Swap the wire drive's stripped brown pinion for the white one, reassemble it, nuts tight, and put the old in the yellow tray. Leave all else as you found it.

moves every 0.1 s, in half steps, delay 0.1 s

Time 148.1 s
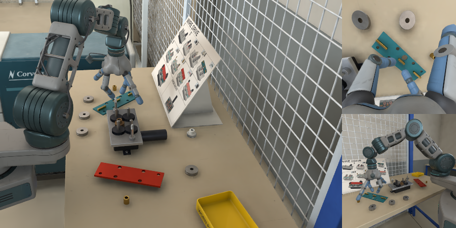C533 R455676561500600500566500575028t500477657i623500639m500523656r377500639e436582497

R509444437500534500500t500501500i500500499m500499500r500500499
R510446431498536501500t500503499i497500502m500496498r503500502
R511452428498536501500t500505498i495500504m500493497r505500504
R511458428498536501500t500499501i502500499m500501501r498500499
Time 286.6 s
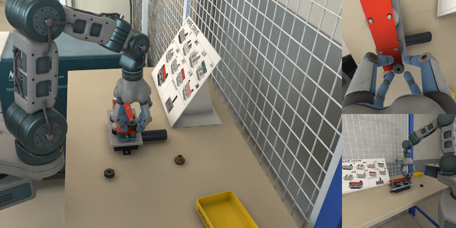C533 R475660490500600500579500439045t500468657i531500658m500532657r469500657e429564444

R500500500500394500500e507504491
R500500500500394500500
R499500498500392500500
R500500500500392500500
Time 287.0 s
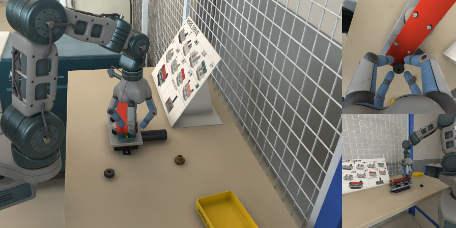C533 R475660489500600500599500513045t500468657i531500658m500532657r469500657e430564443

R500500500500394500500
R500500500500394500500
R500500500500394500500
R501500502500392500500
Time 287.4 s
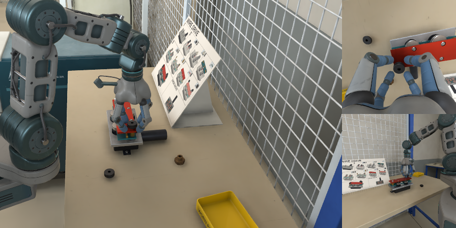C533 R475660489500600500561500579045t500468657i531500658m500532657r469500657e430564442

R500500500500392500500
R500500500500394500500
R500500500499394498500t500505500i495500500m500495500r505500500
R500500500499392498500
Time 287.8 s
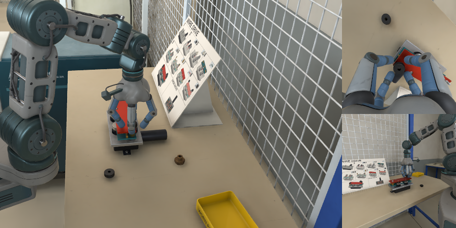C533 R475660490500600500488500599045t500468657i531500658m500532657r469500657e431565442

R500500500500392500500i495500500
R500498500500394500500t500505500i495500500m500495500r505500500
R500500500500418500500i495500500m500495500r505500500
R498500501500458500500t500505500i495500500
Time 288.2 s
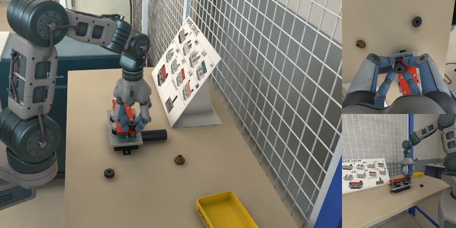C533 R476660490500600500421500562034t500474657i526500658m500527657r474500657e431565442

Rt500505500i495500500m500495500r505500500
Rt500501500i498500499m500499500r501500500
R500500500t500506496i488500494m500489495r511500495
R500500500500508500500t500512493i480500489m500481490r519500490
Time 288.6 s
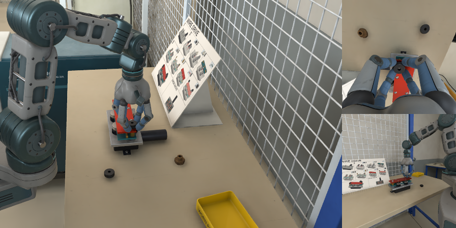C533 R475660490500600500411500546027t500477658i523500658m500524658r477500658e431565442

R500500500500544500500i480500490m500481490
R500498500500582500500
R500498500500602500500i480500490m500481491r519500491e501502497
R500498500500608500500t500513494i477500488m500479489r521500489
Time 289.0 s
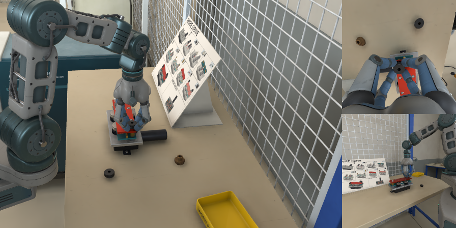C533 R475660489500600500429500570024t500479656i522500657m500522657r479500657e431565442

R500498500500608500500t500515493i475500486m500477487r524500487
R501498502500608500500t500516492i474500485m500475486r525500486
R501498502500606500500
R501498502500606500500
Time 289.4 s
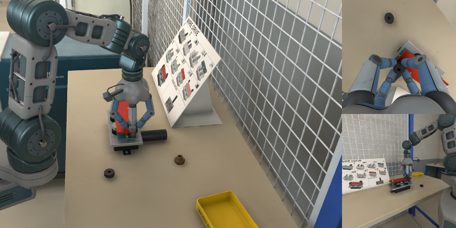C533 R475660489500600500489500599024t500479656i522500657m500521657r479500657e431565442

R501498502500608500500
R501498502500608500500
R501498502500608500500
R501498502500608500500e501500497
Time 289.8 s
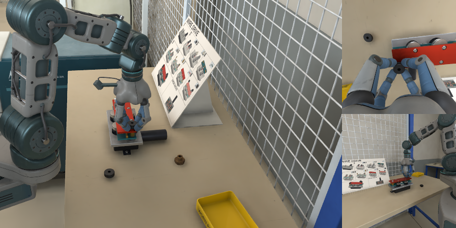C533 R475661489500600500570500572024t500479656i521500657m500521656r479500657e430564443

R501498502500608500500
R501498502500606500500
R501498502500606500500
R501496502502608499500
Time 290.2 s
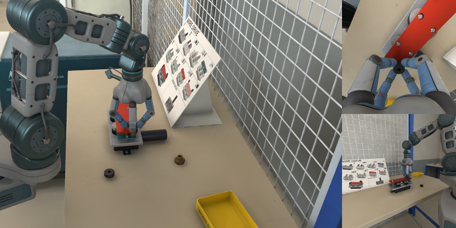C533 R475661489500600500600500502024t500479656i521500657m500521656r479500657e430564443

R501496502502608499500
R501498502500606500500
R501498502500606500500
R501496502500608500500
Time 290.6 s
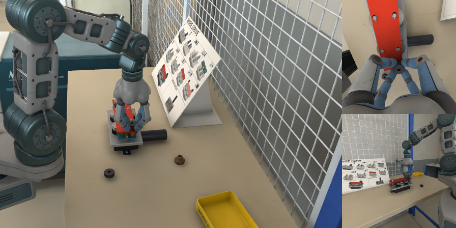C533 R475661490500600500572500431024t500479656i521500657m500521657r479500657e429564444

R501496502500608500500e497500499
R501496502499608498500t500512495i480500490m500481491r519500490
R500496500499606498500t500504498i493500497m500493497r507500497
R500498500500600500500t500499500i501500500m500501500r499500500
